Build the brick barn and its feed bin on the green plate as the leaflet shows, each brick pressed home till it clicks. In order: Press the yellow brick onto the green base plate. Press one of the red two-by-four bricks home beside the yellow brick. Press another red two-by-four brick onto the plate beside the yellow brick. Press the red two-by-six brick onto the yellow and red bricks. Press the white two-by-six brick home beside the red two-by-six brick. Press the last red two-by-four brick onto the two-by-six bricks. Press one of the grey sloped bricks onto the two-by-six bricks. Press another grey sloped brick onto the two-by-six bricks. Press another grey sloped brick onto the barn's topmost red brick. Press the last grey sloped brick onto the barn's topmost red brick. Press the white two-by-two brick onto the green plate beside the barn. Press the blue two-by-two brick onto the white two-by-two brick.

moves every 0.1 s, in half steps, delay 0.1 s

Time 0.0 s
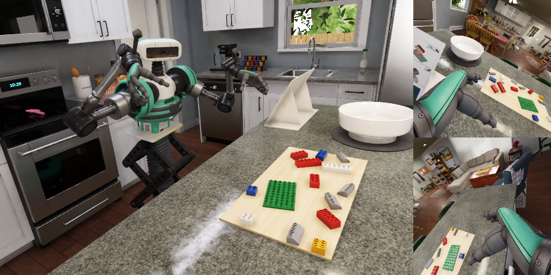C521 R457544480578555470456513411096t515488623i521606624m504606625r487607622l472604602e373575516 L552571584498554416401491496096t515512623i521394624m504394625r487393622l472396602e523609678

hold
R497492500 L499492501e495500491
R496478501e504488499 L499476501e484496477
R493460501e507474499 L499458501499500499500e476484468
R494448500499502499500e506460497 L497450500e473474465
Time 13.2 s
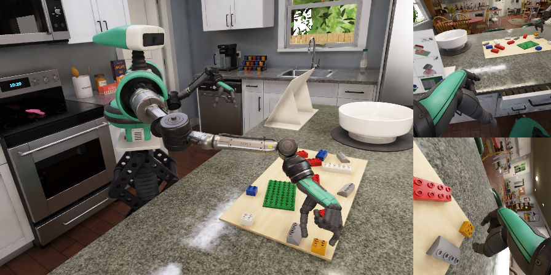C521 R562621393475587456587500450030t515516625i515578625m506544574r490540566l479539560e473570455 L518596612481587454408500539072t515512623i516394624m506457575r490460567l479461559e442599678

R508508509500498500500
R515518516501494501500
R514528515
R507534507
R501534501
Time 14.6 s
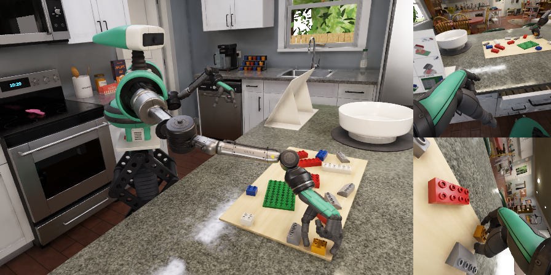C521 R565630396476587456588501453029t512516624i515578625m506544574r490540566l479539560e477574458 L518596612481587454408500539072t515512623i516394624m506457575r490460567l479461559e442599678

R500484497t503504501
R500484497t502505500i500500499
Rt500505500i500502500
Rt500505500i500503500
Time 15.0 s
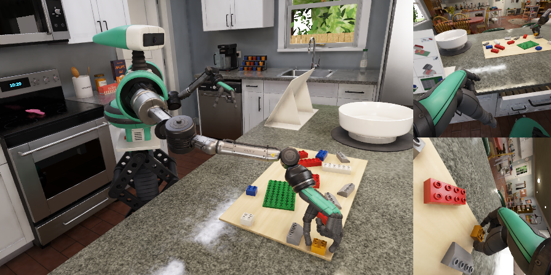C521 R565628395476587456588501453023t515520625i515574625m506544574r490540566l479539560e476573457 L518596612481587454408500539072t515512623i516394624m506457575r490460567l479461559e442599678

R500494500t500505500
R500478500t500505500
R500460506t500505500
R500448533500498500500t500505500
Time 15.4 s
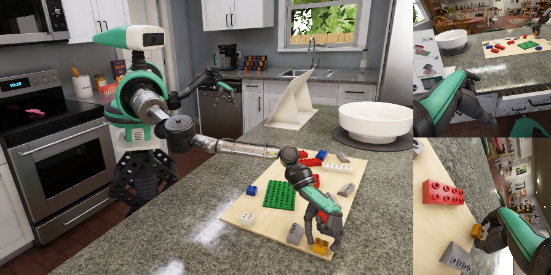C521 R565626396476587456588500453019t515526625i515577625m506544574r490540566l479539560e476573457 L518596612481587454408500539072t515512623i516394624m506457575r490460567l479461559e442599678

R499448564500494500500t500504500
R497458588500494500500t500504500
R496472602500494500500t500504500
R497484609500492500500t500504500
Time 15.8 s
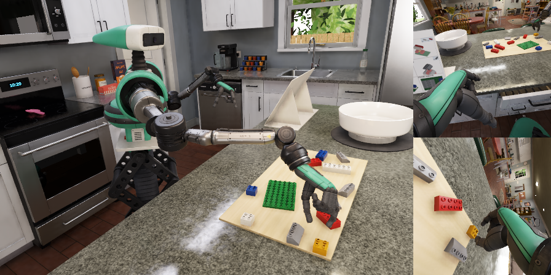C521 R565617404477587455589500455014t515531625i515577625m506544574r490540566l479539560e469568452 L518596612481587454408500539072t515512623i516394624m506457575r490460567l479461559e442599678

R497492609501492501500t500504500
R497498609501494501500t500505500
R497502609501494501500
R496508610501492501500t500505499e510506505
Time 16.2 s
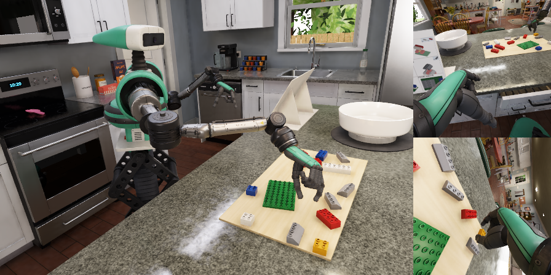C521 R564614430480587454592500460009t516537625i515577625m506544574r490540566l479539560e465566450 L518596612481587454408500539072t515512623i516394624m506457575r490460567l479461559e442599678

R497514609501492501500t499505500e517510509
R496516602501494501500t500507497i500492499
R496520593501494501500t502522489i502475494m500500497r500500498l500500498
R497524576500494500500t500501500i500497500m500499500r500501500l501500500
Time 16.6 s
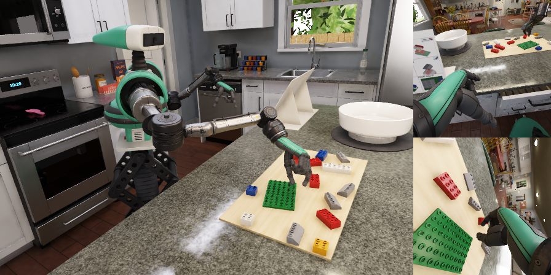C521 R563616453483587453594500465002t515543624i515576625m506544574r490540566l479539560e468568451 L518596612481587454408500539072t515512623i516394624m506457575r490460567l479461559e442599678

R499524558500496500500t499494503i499500501m500500501
R499524531i499502502r500500501l500500501
R498522510t500496502i500498501
R499514501i500496500
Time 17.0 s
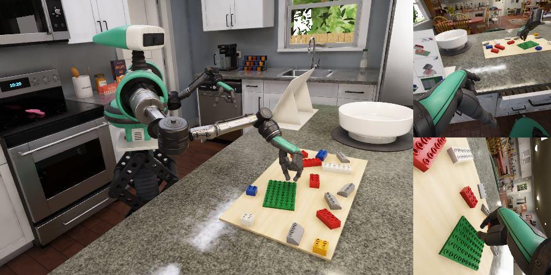C521 R562621465484587453595500468000t515544624i515568625m506543574r490541566l479539559e471573454 L518596612481587454408500539072t515512623i516394624m506457575r490460567l479461559e442599678

Ri500495500
R500500500i500495500
Ri500496500
Ri501495500
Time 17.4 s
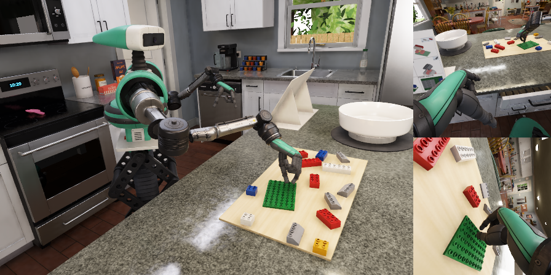C521 R562623465484587453595500468000t515543625i515564625m506544574r490540566l478539560e471573454 L518596612481587454408500539072t515512623i516394624m506457575r490460567l479461559e442599678

Ri501495500
Ri501495500
Ri500495500
Ri500495500
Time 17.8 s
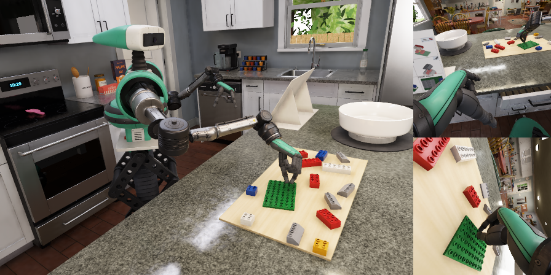C521 R562623465484587453595500468000t515543625i516558626m506544574r490540566l478539560e471573454 L518596612481587454408500539072t515512623i516394624m506457575r490460567l479461559e442599678

Ri501495500
R500498500t500501499i501495499
R500488500t500495500i500502500
R500476500t500484500i499515500
